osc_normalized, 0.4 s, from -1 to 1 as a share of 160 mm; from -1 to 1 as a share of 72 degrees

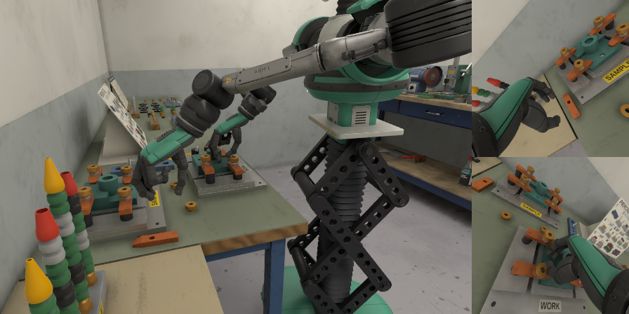R 373 47 86, 2 0 -100, 100 1 2, 13, tips 15 46 115, 24 75 126, 6 75 125, -10 41 64, -22 40 57. L 506 360 126, 0 0 -100, -98 -18 0, 38, tips 15 -20 124, 24 -73 125, 6 -73 125, -10 -40 66, -22 -39 59. Base. Camera 389 890 381, -5 -94 -33, -100 5 -1

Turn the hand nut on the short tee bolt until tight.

[0.004, 0.016, 0.058, 0.000, 0.000, 0.000, -0.53, 0.009, -0.068, -0.007, 0.000, 0.000, 0.000, 0.000, 0.000, 0.000, 0.000, -0.006, 0.009, 0.003, 0.000, 0.007, 0.000, 0.000, 0.000, 0.000, 0.000, 0.000, 0.21, 0.000, 0.000, 0.000, 0.000, 0.000, 0.000, 0.000, 0.000, 0.000, 0.000, 0.000, 0.000, 0.000, 0.000, 0.000, 0.000, 0.000, 0.000]
